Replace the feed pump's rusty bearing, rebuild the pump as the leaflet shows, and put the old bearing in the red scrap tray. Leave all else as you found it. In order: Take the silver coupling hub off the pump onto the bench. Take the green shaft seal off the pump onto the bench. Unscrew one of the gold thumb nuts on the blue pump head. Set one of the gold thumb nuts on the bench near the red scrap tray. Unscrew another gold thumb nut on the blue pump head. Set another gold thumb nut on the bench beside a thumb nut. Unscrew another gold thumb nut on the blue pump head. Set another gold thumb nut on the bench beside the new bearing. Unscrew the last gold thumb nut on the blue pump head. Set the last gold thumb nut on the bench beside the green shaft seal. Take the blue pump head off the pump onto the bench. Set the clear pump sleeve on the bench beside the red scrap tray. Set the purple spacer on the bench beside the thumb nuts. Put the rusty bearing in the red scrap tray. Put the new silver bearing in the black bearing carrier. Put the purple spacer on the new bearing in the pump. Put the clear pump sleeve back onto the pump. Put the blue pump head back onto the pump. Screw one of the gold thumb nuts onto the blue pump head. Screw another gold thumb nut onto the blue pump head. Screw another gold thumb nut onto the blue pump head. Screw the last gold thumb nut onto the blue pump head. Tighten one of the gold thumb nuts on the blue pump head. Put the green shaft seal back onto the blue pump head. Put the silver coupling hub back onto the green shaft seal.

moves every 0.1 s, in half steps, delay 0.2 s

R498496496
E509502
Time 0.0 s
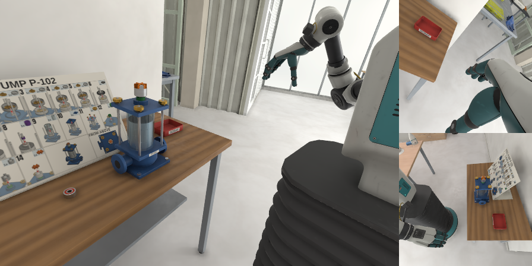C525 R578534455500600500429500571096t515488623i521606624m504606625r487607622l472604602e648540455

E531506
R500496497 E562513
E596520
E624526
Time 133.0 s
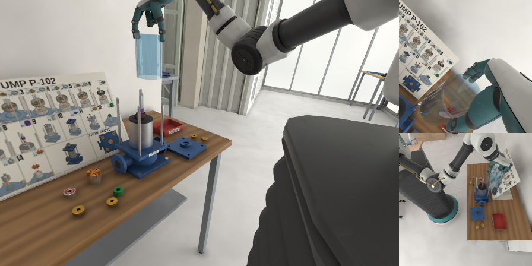C525 R461510443500600500408500540081t516497625i523593626m506594626r490543556l478542551e537508399

R503604534
R502608525502500504500
R503610518
R503610513
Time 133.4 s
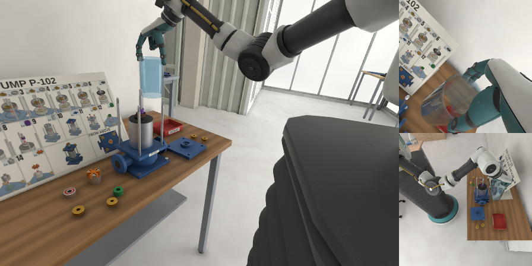C525 R461530452500600500409500540082t514497625i523593626m506594626r490543556l478542551e542512399

R501608508
R502606504
R502598501
R503586500
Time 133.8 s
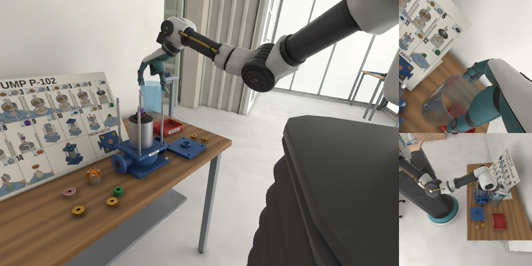C525 R461553456498600500408498540082t514497625i523593626m506594626r490543556l478542551e545518396

R501574498
R503560497
R503548497
R503532497
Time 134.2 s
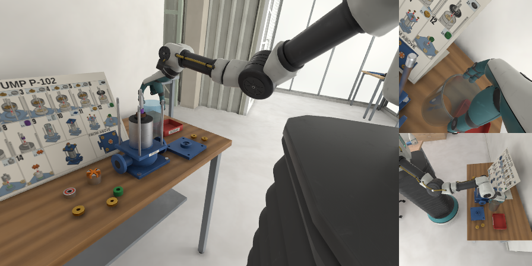C525 R461571456498600500408498540082t514497625i523593626m506594626r490543556l478542551e543522392

R501520496
R503506497
hold
hold
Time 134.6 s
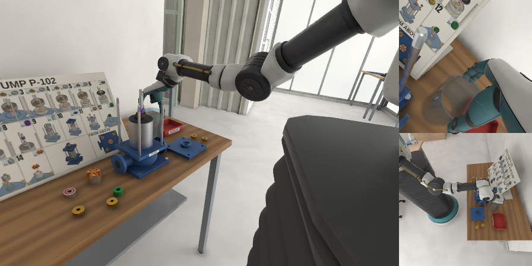C525 R461578456498600501408498540082t514497625i523593626m506594626r490543556l478542551e540523390

hold
R501498496t500506501i500496500m500498500
R501498496500498500500t501500500i501500500m500500501
R501498496500500500500t500498500i500502500m500502500
R503496497t500496500i500504501m500504500
R503484497t501495499i500510499m500512499r500499502l500499501
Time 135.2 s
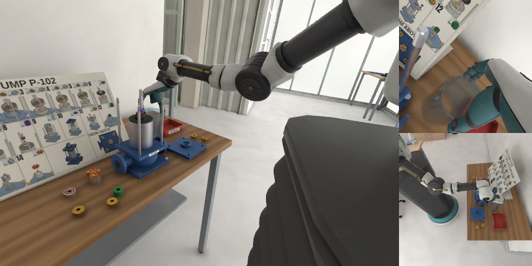C525 R461578456498600501408498540084t514495625i523594626m506594626r490543556l478542551e540523390

R501466498t501495498r500496503l500498505
R501444496t501496499i500505498r500499505l500499504
R502428488i500502499r500499503l501498504
R501412467r500500502l501499504
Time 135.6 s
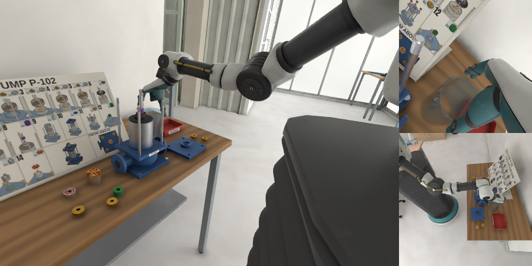C525 R461576456498600501409498540096t514490624i523604625m506605626r490541558l478540552e541523391

R500408446r500501504l501500504
R500412425500500497500r500501504
R501420410r500500502
R500432402r500499501l500500501
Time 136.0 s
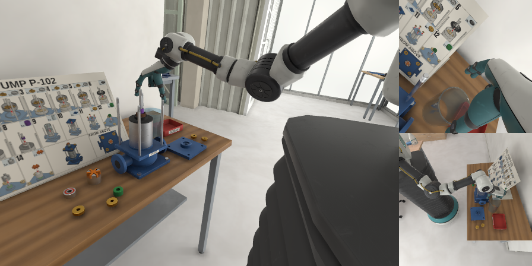C525 R461558449498600501409498540096t515488623i523605624m506607625r490541563l479539558e548523393

R499442401498500499500r500499501
R498452405
R497460415r500500501
R497470431
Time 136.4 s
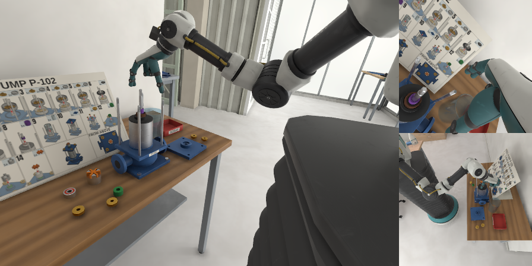C525 R461545430499600502409498541096t515488623i523605624m506607625r490540565l479539560e552527391

R497478443498500499500
R499484460
R500488472
hold
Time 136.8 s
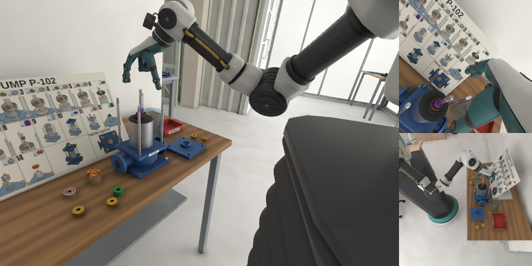C525 R460541418499600501409499541096t515488623i523605624m506607625r490540566l479539560e550531386

hold
hold
R501508498t500505501i500492501m500494500
R500520497t500511501i500484501m500488500
R501538496498500499500t500513501i500486501m500488500
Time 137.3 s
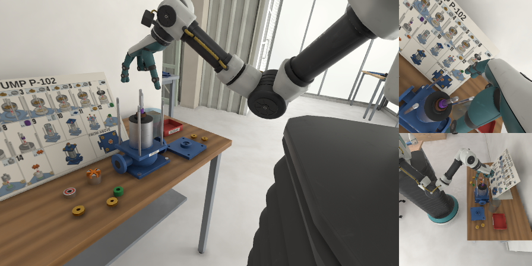C525 R460539415500600501409499541096t515488623i523605624m506607625r490540566l479539560e548532384

R501548496t500512500i500488500m500488500
R501556498t500512500i500488500m500488500
R501558498t500512500i500489500m500488500
R501550498t500512500i500488500m500488500
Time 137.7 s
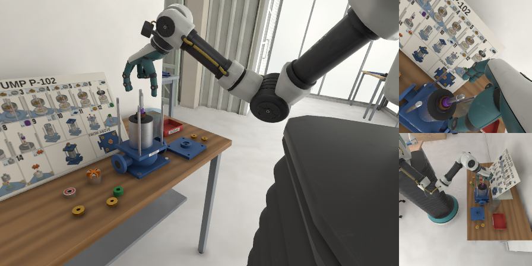C525 R460547415500600500409500541073t515502624i523588625m506592625r490540566l479539560e550534382

R501542498t500511500i500490500m500488500
R500526497t500510500i500495500m500489500
R500518497500500500500t500502500i500497500m500495500
Rt500503500m500497500
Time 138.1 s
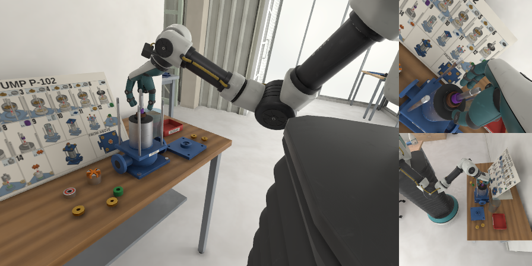C525 R460557415500600500409500541046t515515624i523574626m506578626r490540566l479539560e553537379

Ri500498499m500498499
Rt501507499i500496499m500496499r500500498l500500498
Rt500502500i500501500m501500500r500500501l501500500
Ri500502501m500501501r500500501
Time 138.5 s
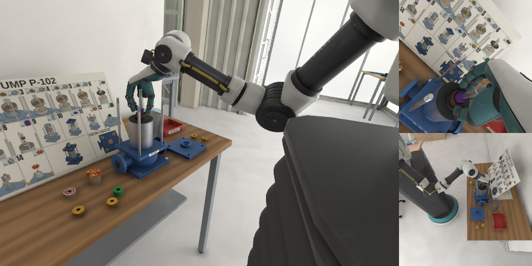C525 R460560415500600500409500541033t515522625i523570625m506570625r490540566l479539560e553538378

R503498497500498500500t500510500i500491500m500490500l500500501
Rt500512500i500489500m500488500
R501496498t500509500m500492500
R500496497500502500500t500502499i500500499m500499499r500500499l500500499
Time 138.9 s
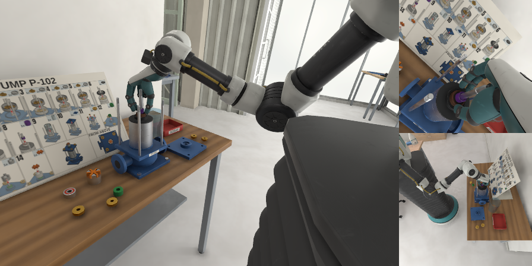C525 R460560415500600500409500540026t515527625i524567626m506567626r490540566l479539560e553538378

Rt501506497i499499499m499497497r500500497l500500497
Rt501509496i499498498m499496497l501500497
R501496498500498500500r500500497
Rt501508498i500496499m500497499r500500497l501501498
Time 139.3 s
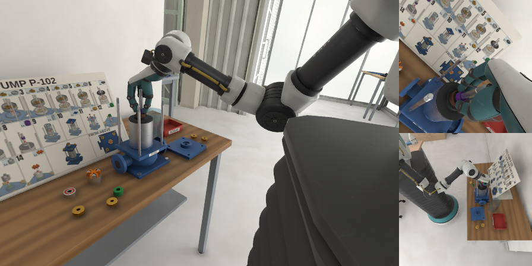C525 R460560415500600500409500541014t515533624i523561625m506562625r490540565l478539559e553538378

Rt501504499i500497500m500499500r500500497l501500498
R500496497r500500497l500500498
R500490497r500500497l500500498
R500478497t501503499l500500498
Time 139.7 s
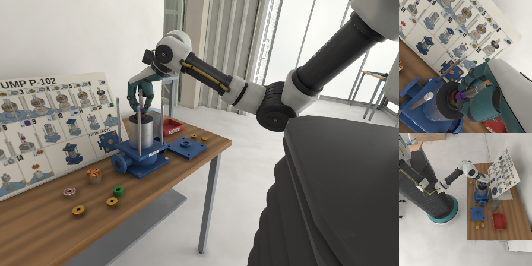C525 R460560415500600500408500540011t515534623i524561625m506559624r490540561l479540556e553538379

R500460497t501502500i500498500r499501499l500501499
R500442497r499502500
R500432497
R500426497t501504499
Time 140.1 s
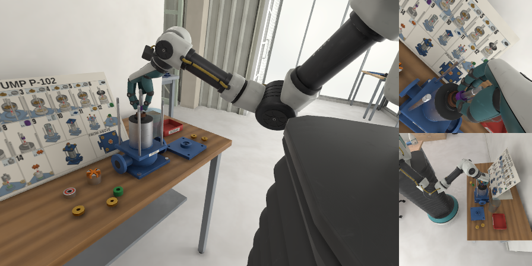C525 R460557415500600500408500540012t515533624i524561625m506559624r490540558l479540553e553537380

R501430498500502500500
R503434500l500500501
R511446506500504500500r500500501
R524464518500506500500i499497499
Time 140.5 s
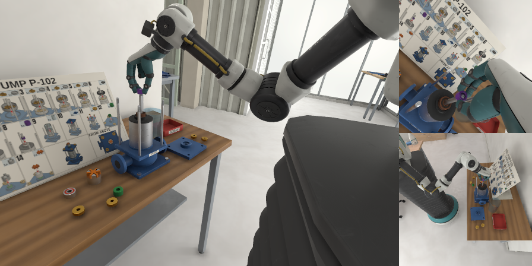C525 R460543415500600500409500540011t515534624i524561626m506559624r490542559l479541553e549533384

R540486530500512500500
R555508543498516499500
R566528552498522499500
R574542558500528500500
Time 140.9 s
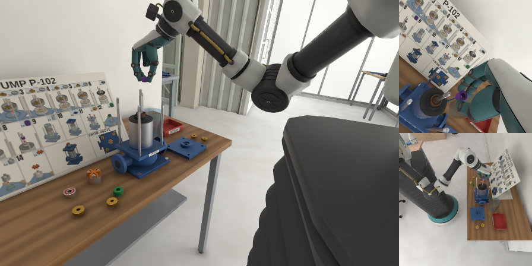C525 R464536419500600500411500545011t515534624i523561625m506559624r490542560l478541554e553528390

R574550558500532500500
R574554558500536500500
R571558556500538500500
R569560554500538500500
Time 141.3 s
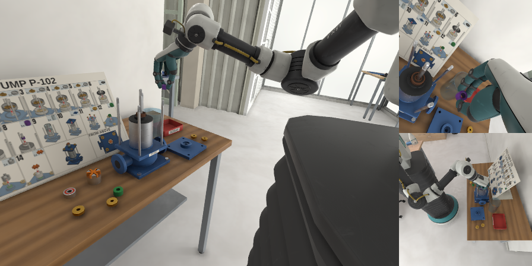C525 R478545430501600499420501560011t515534624i523561625m506559624r490542560l478541554e575517402

R566562555500540500500
R565560553502540501500
R565562553501540498500
R563562552501538498500
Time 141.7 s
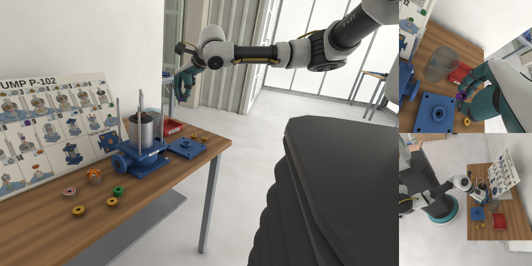C525 R492557442500600499439501579011t515534624i523561625m506559624r490542560l478541554e588503408

R563566549500540500500t500503499m500498500
R565570551500540500500m500499500
R565572551501538498500
R563574552501536498500t500504499m500499499r500500499
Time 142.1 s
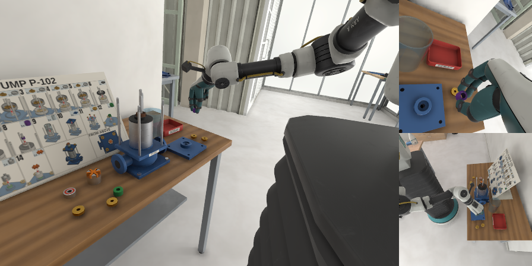C525 R505571453500600499463501593011t515534624i523561625m506559624r490542560l478541554e591507405

R560574550503532500500t501506499i500497499m500498499l501500499
R556574546503530500500t501507499i500496499m500497499r500501498l501500498
R549570538501524498500t501508498r500501498l500501498
R540564530500520500500t501508498i499495499m500497499r500501498l500501498
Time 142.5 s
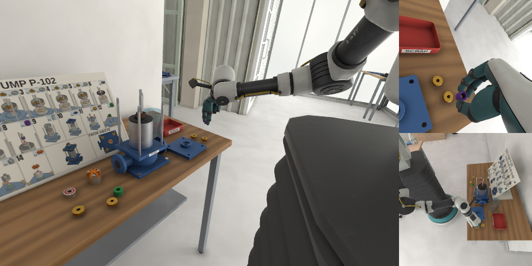C525 R518586464500600499488501599011t515534624i523561625m506558624r490542559l478541554e590519398

R526558522502512501500t501508497i499494498m500496498
R512552510502508501500t501509497m500495498r500500499
R503538503i499493498
R500526497t501508498i499495498m500497499
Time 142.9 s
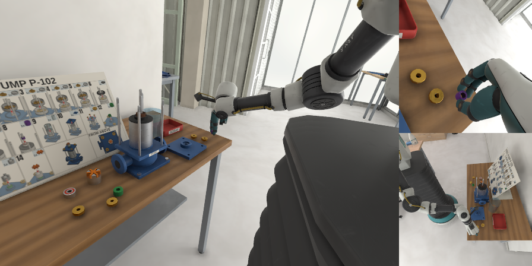C525 R527600471500600499502501600010t515535624i524561626m506558624r490543557l478542551e584527393

R500514497
R500504497501500498500
hold
Rt502510497i498494498r500501499
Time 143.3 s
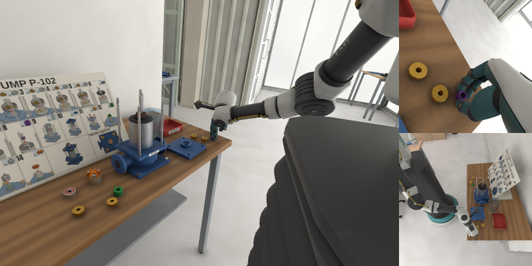C525 R527607472500600500504500600009t514534624i524560625m506556623r490543556l478542551e579531390

hold
Rt502507498i499495498
Rt501502500i500498500m500499500r500499500
R500498497500498500500t500499500i501501500m500501500
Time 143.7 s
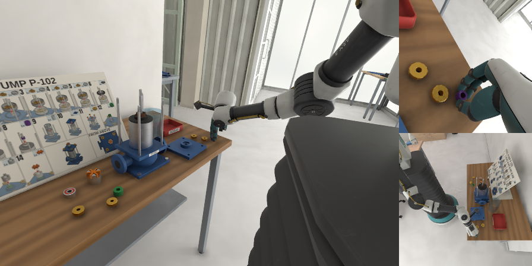C525 R527607472500600500504500600009t514535624i524560625m506556623r490543556l478542551e578531390

Rt500497500i500503500m500503500
R500498497500500500500t500495500i500505500m500505500
R500486497500502500500t500483500i500516500m500518501r500499502l500498504
R500470497t500481500i500518500m500516501r500498506l500499503
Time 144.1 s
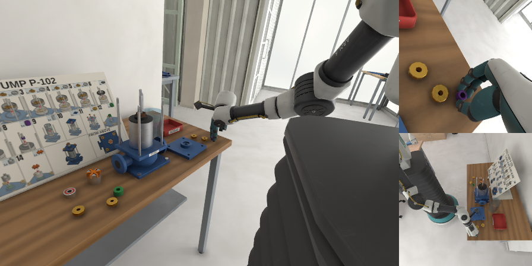C525 R527607472500600500503500600011t515534624i524562625m506557624r490542556l478542551e579531390

R495448496500498500500t500488500i499510500r500499505l501498504
R489434491500492500500t500498500i499500500l501499504
R475422477502484501500r500500502l501499504
R460418464500478500500r500500502l500500503
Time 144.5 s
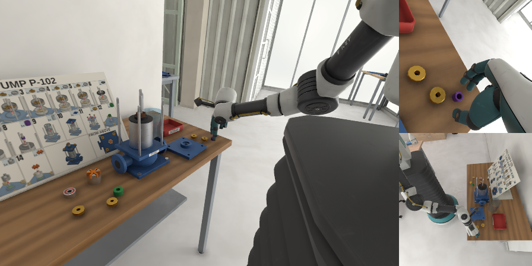C525 R527604472500600500504500600043t515517624i524578625m506574625r490541560l478540554e582529392

R447416451500472500500t500501500r500500502
R439420448500468500500r500500502l500500501
R435424444500464500500r500500502
R433426443500462500500
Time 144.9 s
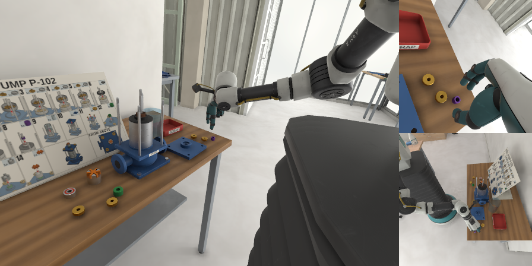C525 R520587466500600501489499599043t515518624i523576625m506575625r490541564l479539559e591518398

R433432443500462500500
R433434443500462500500
R435438444499462502500r500499501
R435440444499460502500
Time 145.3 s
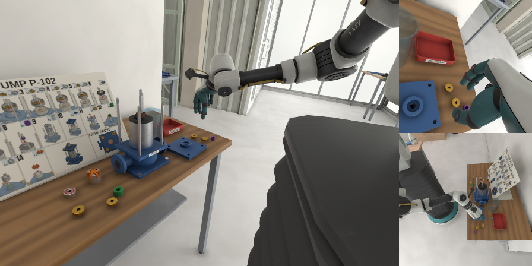C525 R507572454499600501464498593043t515518624i523576625m506575625r490541565l479539559e592508404

R435442444500460500500
R432442441502460501500
R430444440502462501500
R429444439500462500500
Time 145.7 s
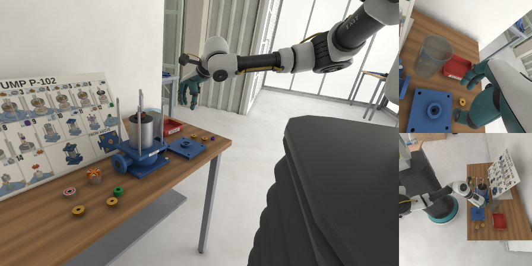C525 R494561443499600501440499580043t515518624i523576625m506575625r490540566l479539559e589505407

R423444436500462500500
R423446436502464501500
R427452437502468501500
R435456441500474500500
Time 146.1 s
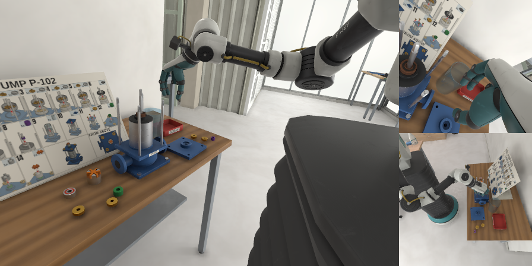C525 R480550431498600501421498562043t515518624i523576625m506575625r490540566l479539559e578518401

R441462449500480500500
R452472458500484500500
R463484467500488500500
R475498474
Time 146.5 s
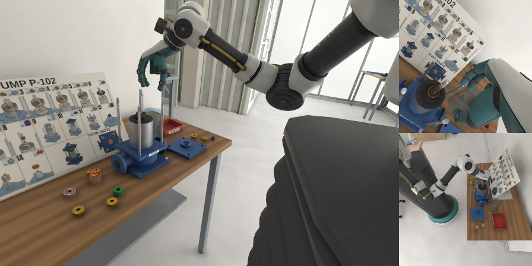C525 R466541420498600501411498546043t515518624i523576625m506575625r490540566l479539559e559529391

R487520484502496501500
R498542493
R501558498500500500500
R501564498
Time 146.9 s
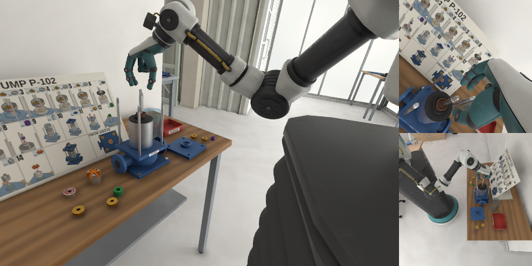C525 R460541415498600501409497540043t515518624i523576625m506575625r490540566l479539559e551533385

R500558497
R501550496
R501532498
R503522497
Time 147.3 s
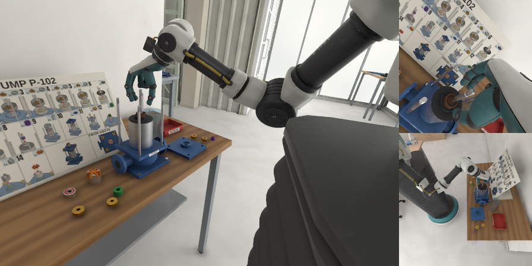C525 R460554415498600501408498540043t515518624i523576625m506575625r490540566l479539559e554537381

hold
hold
hold
R500502497t500504500i500496500m500496500
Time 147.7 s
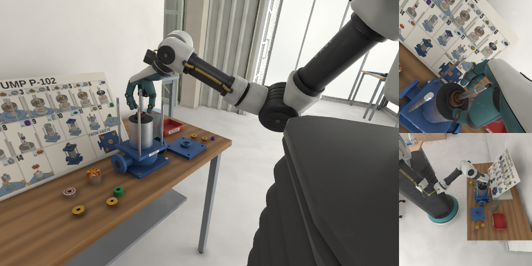C525 R460560415498600501408498540043t515518624i523576625m506575625r490540566l479539559e555538379

R498508499502500501500
R498512499t500504500i500496500
R501512498t500504500i500496500m500496500
R501510498
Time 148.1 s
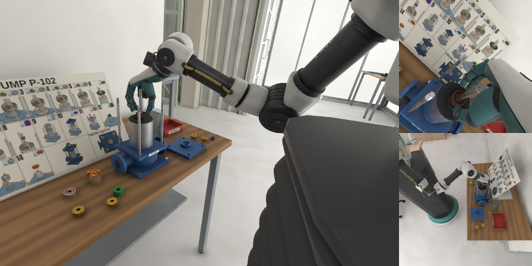C525 R460561415497600501408497540036t515521624i523572625m506572625r490540566l479539559e555539378

R500508497i500499500m501500500r500500499
R500504497t501506499i500497500m500498500r500501498l500500499
Rt501510498i500495499m500496499r500500497l501500497
Rt501511498m500495499r500500497
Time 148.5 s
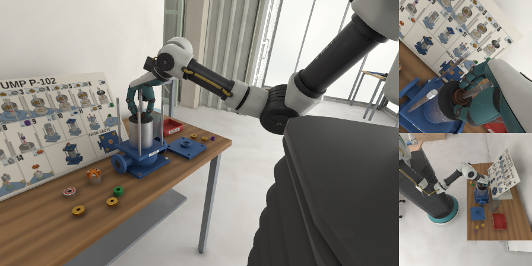C525 R460563415497600502408497540030t515524624i523569625m506569625r490540566l479539559e555539378

Ri500496499r500500497l501501497
Ri499495499m500495498r500500497
R500500497t501514496i499492498m500492497r500500497l500500498
R500498497t502518495i499491498m500490497r500500497l500500498
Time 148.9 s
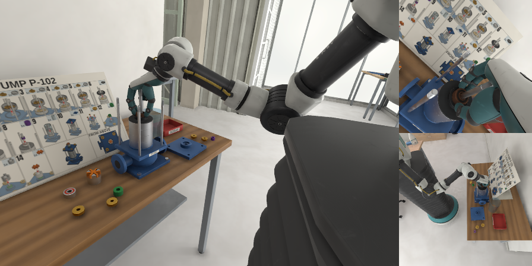C525 R460563415497600502409497540025t515528624i524567625m506568625r490540562l479540556e555539377

Rt502519495i499490498m500489497l500500498
R500498497499502502500r500501497l500501498
Rt502519494m499489496l500501498
R500498497500500500500r499501498
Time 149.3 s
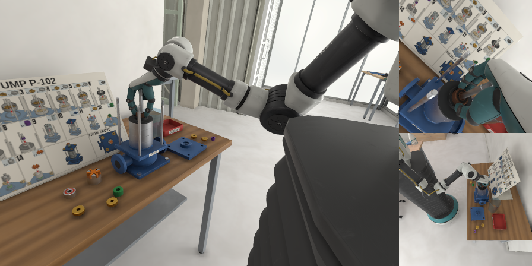C525 R460563415497600502409497540024t515528624i524566625m506568625r491540559l479540553e555539378

hold
R500496497r499501499l500501499
R500492497
hold
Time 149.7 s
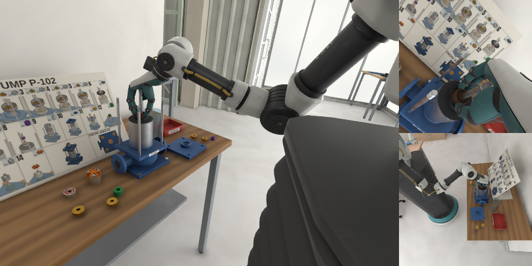C525 R460563415497600501409497541024t515528624i524566625m506567625r490541557l478541551e555539378

R500490497t503519494r500502500
R500488497i498490497m500493497
R500486497
R500484497
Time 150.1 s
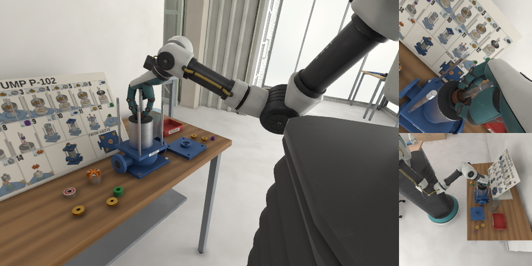C525 R460562415497600501409497541022t514528624i524566625m506564624r490543556l478542551e555539378

R500476497
R501464498
R500452500
R498440499
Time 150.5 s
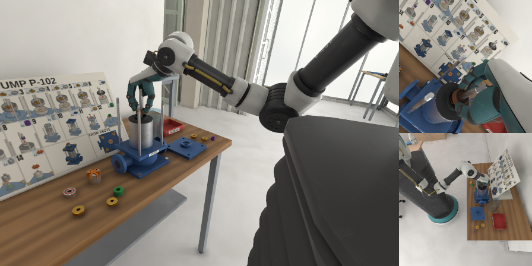C525 R460559415497600501409497541022t515528624i523566625m506564624r490543556l478542551e555538379

R500438497
R500444497t503519494m500495499
R500456497
R500468497
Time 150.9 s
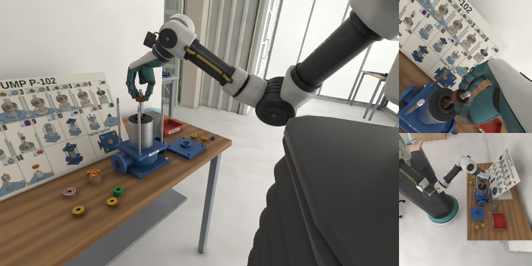C525 R460548415497600501409496541022t515528624i523566625m506564624r490543556l478542551e553536382

R500480497
hold
hold
hold
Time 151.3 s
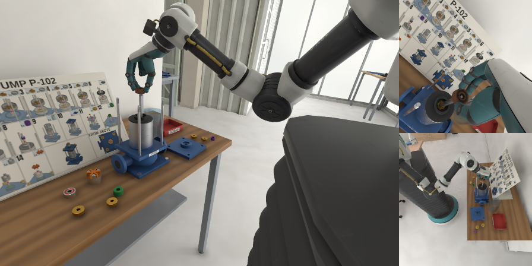C525 R460543415497600501409497541022t515529624i523566625m506564625r490543556l478542551e551534384

R500482497
R500466497
R501454498
R501452498
R501458498
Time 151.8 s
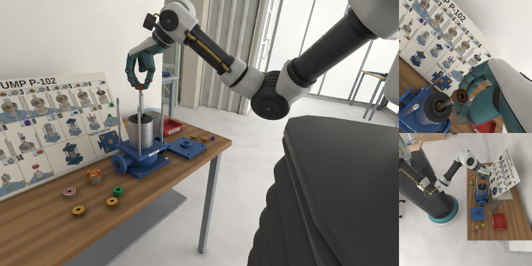C525 R460539415497600501409497541022t515529624i523567625m506564625r490543556l478542551e550533385

R500470497
R500482497
hold
hold
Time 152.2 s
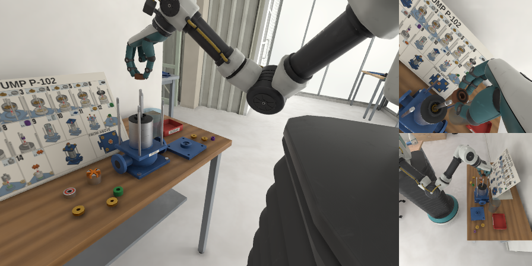C525 R460533415497600501409497541022t515529624i523567625m506564625r490543556l478542551e548530387

hold
B501498499
B502490497
B505479495
B508467492
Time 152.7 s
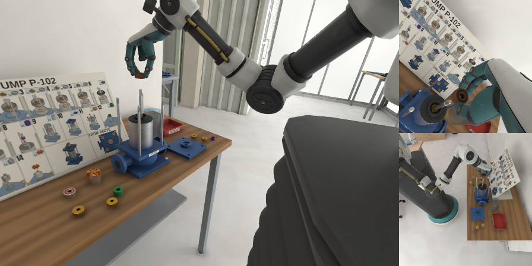C525 R460532415497600501409497541022t515529624i523567625m506564625r490543556l478542551e548530387

B510458489
Rt501518495i499489497 B511452488
B511448487
B512446486
